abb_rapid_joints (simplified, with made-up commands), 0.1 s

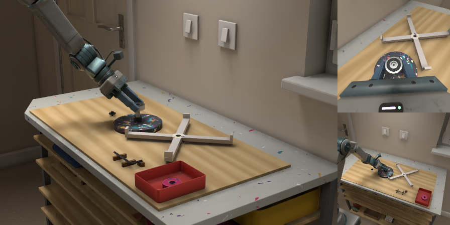R joints -5 37 -2 108 -93 32 -49, 669 -85 82, 54 -52 -66, -70 -72 -1, 46. Torso joints 483. Camera -107 -1462 599, 52 79 -33, 84 -55 -1
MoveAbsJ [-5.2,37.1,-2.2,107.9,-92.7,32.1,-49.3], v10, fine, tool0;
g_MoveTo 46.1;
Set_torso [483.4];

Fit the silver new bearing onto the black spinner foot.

MoveAbsJ [-4.5,36.6,-1.7,107.4,-89.4,31.5,-53.1], v30, fine, tool0;
g_MoveTo 57.1;
